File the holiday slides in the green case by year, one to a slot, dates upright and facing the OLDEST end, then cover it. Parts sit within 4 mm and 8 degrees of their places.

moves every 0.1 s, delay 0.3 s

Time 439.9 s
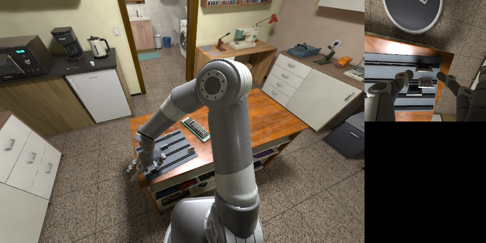C547 R456684337495600497414494450057t500459676i530625656m500539679r470625656e522540320

R501502500
R501506501
R500510501
R500512501e497507509
R501511500
R501509500
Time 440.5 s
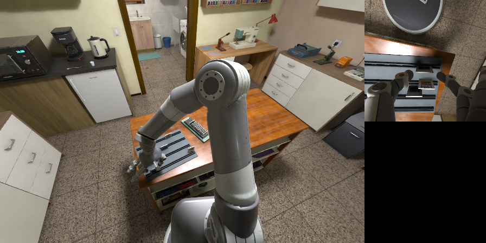C547 R456686337495600497414494450057t500459676i530625656m500539679r470625656e521542321

R500507500
R500504500
hold
R500500500
hold
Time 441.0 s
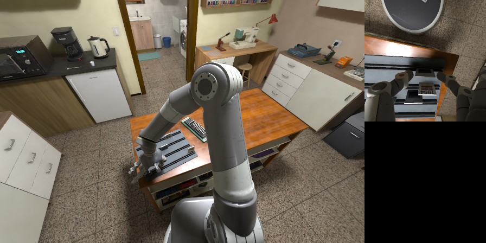C547 R457691337495600497413494450057t500459676i530625656m500539679r470625656e520544324

hold
Rt500507500i500501499m500494500r500501499
hold
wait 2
Rt500503499m500496498
Rt500504499m500494498
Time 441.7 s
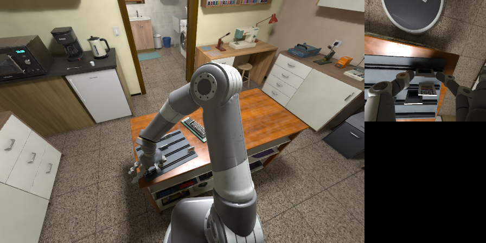C547 R457691337495600497413494450048t500463676i530626656m500535679r470626656e520544324

Rt500505498m500492497
Rt500506498m500491497
Rm500490498
Rt500507499m500489498
hold
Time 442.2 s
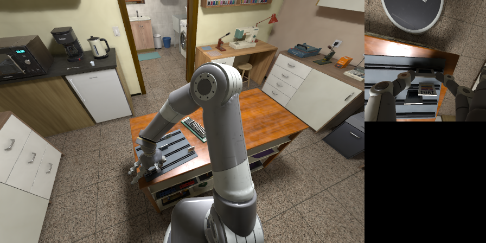C547 R457691337495600497413494450046t500465676i530626656m500534677r470626656e520544324

hold
R500496500
R500491500
R501481500
R501472500
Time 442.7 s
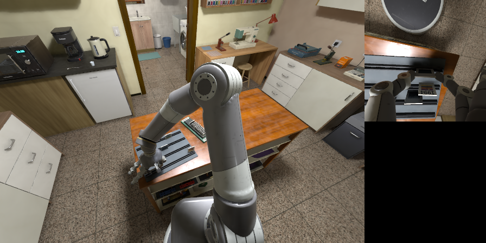C547 R457690337495600497413494450045t500465676i530626656m500533678r470626656e520544324

R501467501
R502469502500502500500
R505478508500508500500
R510488515499514500500
R516496523499521500500
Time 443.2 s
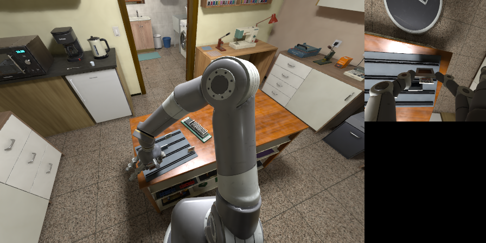C547 R457676337495600497413494451045t500465676i530626655m500533678r470626656e526537315

R521499530500528499500
R523500534500532499500
R524500536500533500500
R526500537500534500500
R526500537500534500500
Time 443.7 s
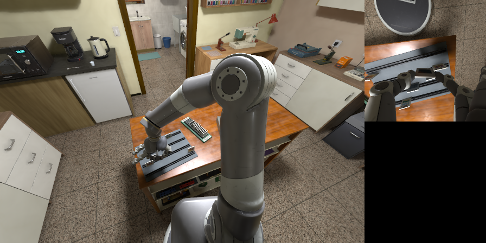C547 R466672351494600499400494494045t500465676i530626655m500533678r470626656e530535313

R525500536500534500500
R525500537501534500500
R526500537501534499500
R525500537500534499500
R525500537501534500500
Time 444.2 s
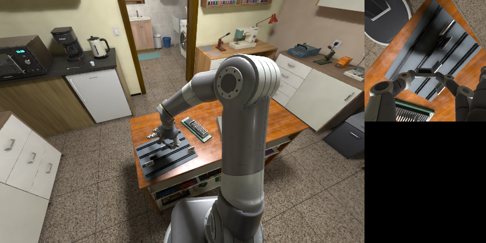C547 R480673372495600503418494557045t500465676i530626655m500533678r470626655e532537316

R525500537501534500500
R525499537501534500500
R525500538501534499500e500511515
R525500537500534499500e500512516
R526500537500534500500
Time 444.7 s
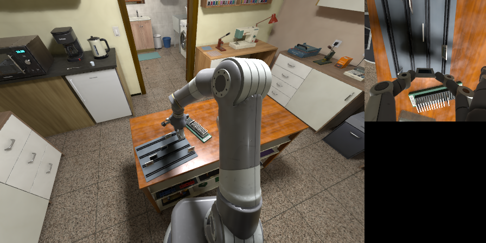C547 R494673393498600505472494596045t500465676i530626655m500533678r470626656e531541322

R525501537501534500500
R524502537501533500500
R524502536501533499500
R524503535501532499500
R520504530501527500500
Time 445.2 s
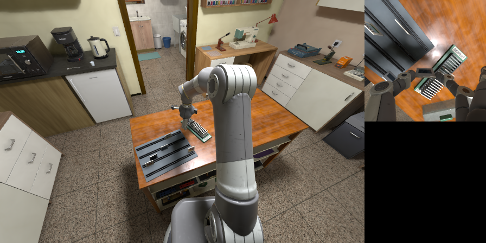C547 R508673414502600505538495593045t500465676i530626655m500533678r470626656e530549332

R516504523501521500500
R510502515501514500500
R505501508501507500500
R502501503
R501502501
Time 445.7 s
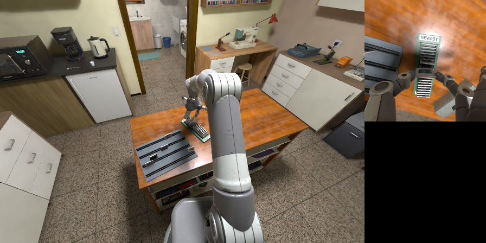C547 R518675429504600503576495565045t500465676i530626655m500533678r470626655e528559340

hold
R500501499
hold
R499500500
hold
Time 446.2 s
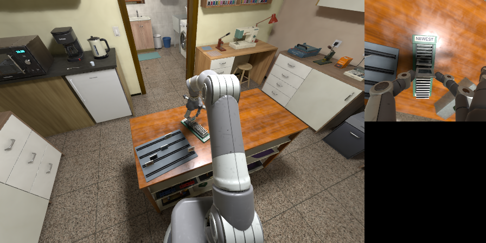C547 R519676430504600504577494564045t500465676i530626655m500533678r470626655e528560341

R500500500
hold
R500503499501501499500
R500506498502501497500
R498511497503500495500
R498514498504500495500
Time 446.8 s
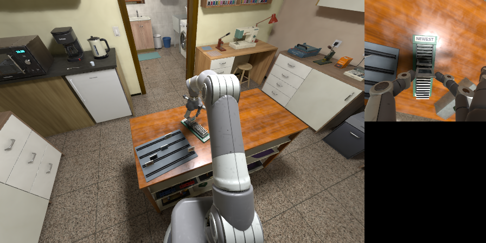C547 R519676430504600504577494564045t500465676i530626655m500533678r470626655e528560341

R498514498503500497500
R500511499
R500508500
R500506500
R499504499
